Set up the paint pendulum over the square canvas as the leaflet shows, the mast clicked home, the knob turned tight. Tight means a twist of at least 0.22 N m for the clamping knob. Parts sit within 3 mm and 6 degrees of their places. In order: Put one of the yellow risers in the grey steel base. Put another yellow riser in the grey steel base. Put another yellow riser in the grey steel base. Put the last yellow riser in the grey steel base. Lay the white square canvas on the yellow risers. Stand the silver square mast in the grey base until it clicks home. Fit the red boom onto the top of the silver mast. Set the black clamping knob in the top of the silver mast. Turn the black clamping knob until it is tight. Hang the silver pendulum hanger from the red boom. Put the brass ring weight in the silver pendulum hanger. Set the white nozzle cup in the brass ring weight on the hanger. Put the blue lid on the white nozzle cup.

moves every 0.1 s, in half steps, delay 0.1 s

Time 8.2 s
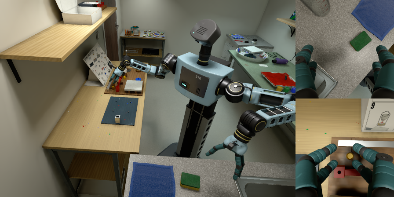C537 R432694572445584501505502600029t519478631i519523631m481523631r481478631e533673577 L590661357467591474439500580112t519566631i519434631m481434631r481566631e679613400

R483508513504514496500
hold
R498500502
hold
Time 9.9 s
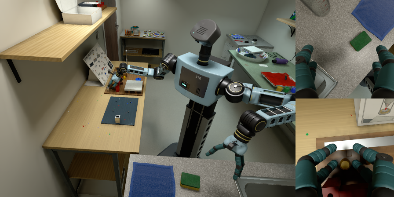C537 R430709574448585507514500599027t519478631i519522631m481522631r481478631e534675574 L590661357467591474439500580112t519566631i519434631m481434631r481566631e679613400

Rt500505500
Rt500502499i500497499m500497499r500503499
Rt500503499i500494498m500493498r500507498
hold
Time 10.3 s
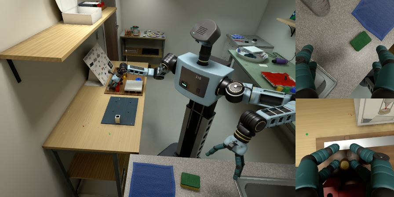C537 R430709575448585507514500599017t519483630i519516631m481518631r481482631e534675574 L590661357467591474439500580112t519566631i519434631m481434631r481566631e679613400

Rt500503499i500494498m500492497r500508497
hold
Rr500507498
Rt500501500i500499500m500493498r500507498
hold
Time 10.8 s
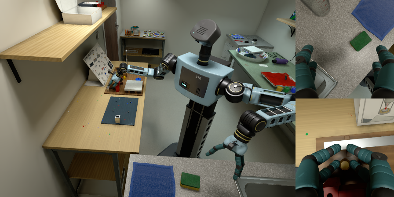C537 R430709575448585507514500599008t519487630i519510629m481517631r481483631e534675574 L590661357467591474439500580112t519566631i519434631m481434631r481566631e679613400

hold
R500486500
R502468500
R503438492500498500500
R506418479500494500500
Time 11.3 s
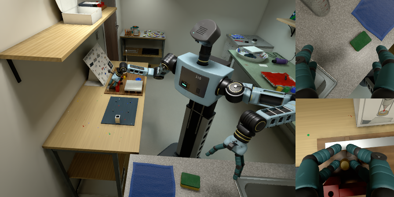C537 R430705574448585507513500599008t519487630i519510629m481518631r481483631e533674575 L590661357467591474439500580112t519566631i519434631m481434631r481566631e679613400

R513430441500482500500
R520458402500470500500e500500500
R528488373500460500500e505508494
R528504359498456500500e505510492
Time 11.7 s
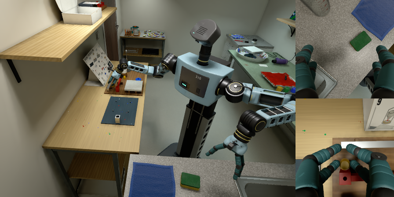C537 R432697562447585501500499600008t519487630i519510629m481518631r481483631e533673576 L590661357467591474439500580112t519566631i519434631m481434631r481566631e679613400

R530510355498454500500e499508492
R532512353498454500500e491506493
R532512355498454500500e483504491
R532512353498454498500e475502490
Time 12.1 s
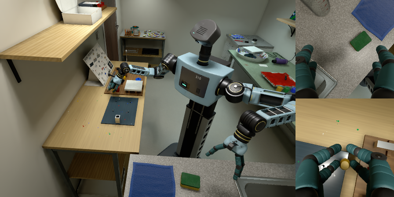C537 R437698538448585488476499597008t519487630i519510629m481518631r481483631e532674575 L590661357467591474439500580112t519566631i519434631m481434631r481566631e679613400

R530512353498454498500e467500489
R530512355498454500500e459498485
R529510361498456500500e455500484
R528510373498460500500e454500480
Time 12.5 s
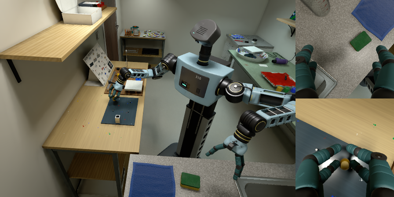C537 R442700515453585476453499588008t519487630i519510629m481518631r481483631e526674573 L590661357467591474439500580112t519566631i519434631m481434631r481566631e679613400

R522506400498468500500
R516506428498476500500
R509502459
hold
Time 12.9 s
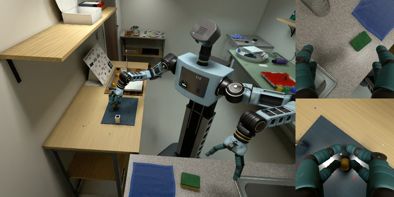C537 R445702501457585469441500580008t519487630i519510629m481518631r481483631e521674570 L590661356467591474439500580112t519566631i519434631m481434631r481566631e679613400

hold
R502500500
hold
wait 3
R502498504
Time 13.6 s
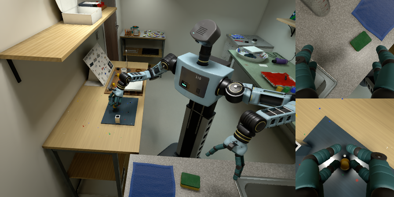C537 R445702500458585468440500580008t519487630i519510629m481518631r481483631e520674570 L590661357467591474439500580112t519566631i519434631m481434631r481566631e679613400

hold
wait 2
R496504496
R487508489
R483514485
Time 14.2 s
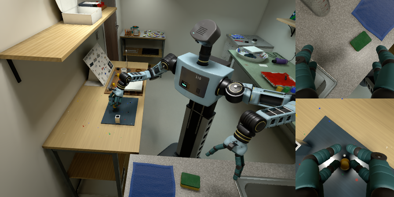C537 R445702500458585468440500580008t519487630i519510629m481518631r481483631e520674570 L590661357467591474439500580112t519566631i519434631m481434631r481566631e679613400

R483518485
R489522489
R494522495
R498524500
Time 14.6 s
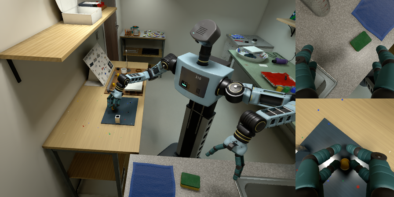C537 R442705497458585468440500580008t519487630i519510629m481518631r481483631e518674568 L590661357467591474439500580112t519566631i519434631m481434631r481566631e679613400

R502524502
R502522502
R502518502
hold
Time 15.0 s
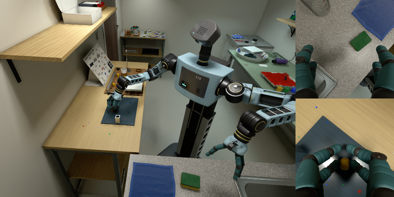C537 R442709497458585468440500580008t519487630i519510629m481518631r481483631e519675568 L590661357467591474439500580112t519566631i519434631m481434631r481566631e679613400

hold
hold
R502500502
hold
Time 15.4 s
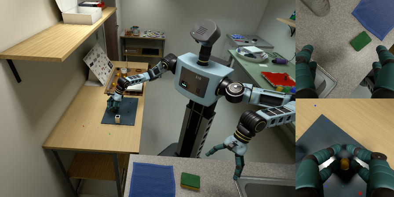C537 R442710497458585468440500580008t519487630i519510629m481518631r481483631e519675568 L590661357467591474439500580112t519566631i519434631m481434631r481566631e679613400

hold
Rt500499500i500501500m500494498r500506498
Rt500495501i500506501m500499499r500501499
Rt500491501i500512502m500504500r500495500
Rt500490501i500513502m500506500r500493500
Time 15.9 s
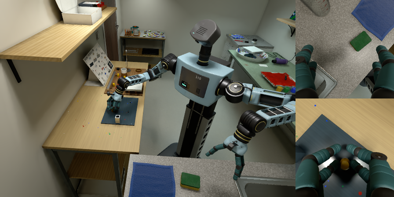C537 R442710497458585468440500580012t519484630i519513630m481518631r481482631e519675568 L590661357467591474439500580112t519566631i519434631m481434631r481566631e679613400

Rm500506500r500493500
Rm500504500r500496500
Ri500502500
hold
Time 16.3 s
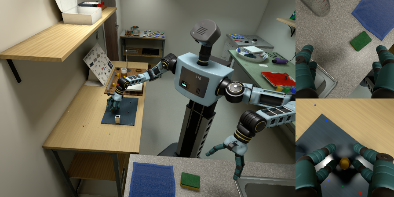C537 R442710497458585468440500580032t519476631i519524631m481524631r481476631e519675568 L590661357467591474439500580112t519566631i519434631m481434631r481566631e679613400

R500494502t500497500i500504500m500503500r500497500
R502484502
R502466502
R502446502e486492499
R500428502m500501500e480490498
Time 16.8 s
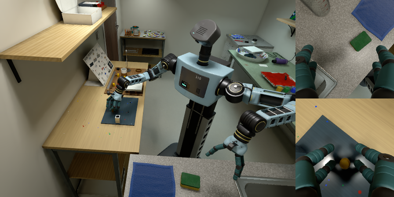C537 R442707497458585468440500580038t519473631i519527631m481527631r481473631e518674568 L590661357467591474439500580112t519566631i519434631m481434631r481566631e679613400

R502414502
R502418502t500501500i500498500m500498500r500502500
R502432502t500504499i500493498m500492498r500507498
R502456502t500501500i500498500m500498500r500501500
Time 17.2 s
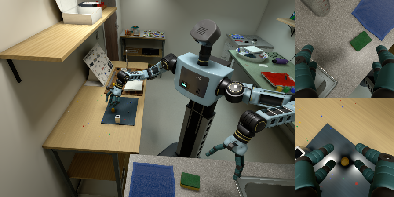C537 R442694497458585468440500580038t519473631i519527631m481527631r481473631e514672568 L590661357467591474439500580112t519566631i519434631m481434631r481566631e679613400

R500476502t500504500i500494499m500494499r500506499
Ri500499501m500500501r500501501
Ri500496500m500496500r500504500
Rt500499500i500501500m500501500r500499500
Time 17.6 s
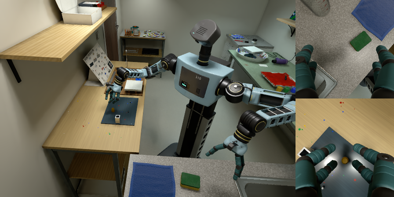C537 R442690497458585468440500580029t519477631i519522631m481522631r481478631e513671568 L590661357467591474439500580112t519566631i519434631m481434631r481566631e679613400

Rt500500501i500501500m500501500r500499500
B499499499
Rt500501500 B494493490
B485482475
B475471457
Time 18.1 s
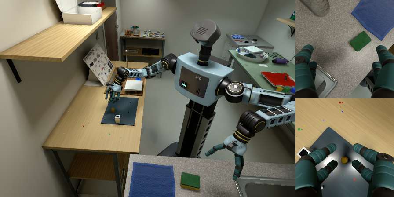C537 R442690501457585469441500581029t519477631i519523631m481523631r481477631e515671575 L587662358466591476441500581112t519566631i519434631m481434631r481566631e676613402

B467463445
B463459439
B463459441
B469465448
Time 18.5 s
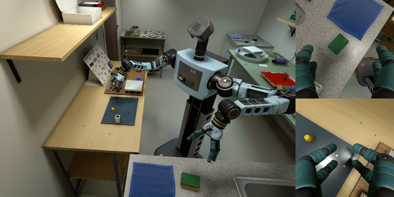C537 R445691549453585476455501589029t519478631i519523631m481523631r481477631e530671610 L565660385463591480455501589112t519566631i519434631m481434631r481566631e659613412

R503496490 B478475462
B489487480
hold
hold
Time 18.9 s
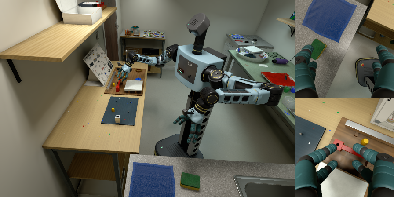C537 R451690576450584480463501593029t519478631i519523631m481523631r481477631e538671624 L555660401461591484463501593112t519566631i519434631m481434631r481566631e653613417

hold
hold
hold
hold
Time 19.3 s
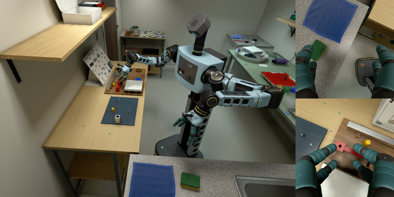C537 R450690573451585481463500593029t519478631i519523631m481523631r481477631e537671623 L555661398461591484463500593112t519566631i519434631m481434631r481566631e653613417

hold
hold
R490502505500504500500
R477504514500508500500
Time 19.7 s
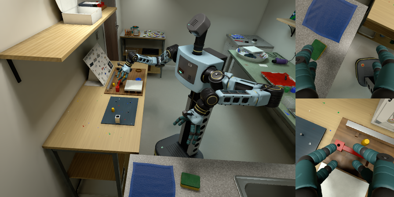C537 R450690574451585480463500593029t519478631i519523631m481523631r481477631e537671623 L555661399461591484463500593112t519566631i519434631m481434631r481566631e653613417

R450512530500516500500
R427518542500524500500
R410522550500530500500
R406524550500532500500e446494474
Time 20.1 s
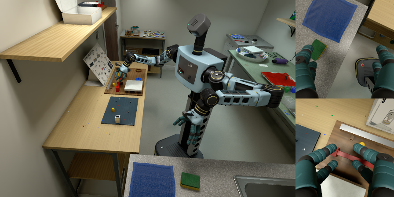C537 R442692578450585485472500596029t519478631i519523631m481523631r481477631e532670622 L555661399461591484463500593112t519566631i519434631m481434631r481566631e653613417

R421518543500528502500e454496474
R443512533500520502500e466498479
R470504521 L504498502
R487502511
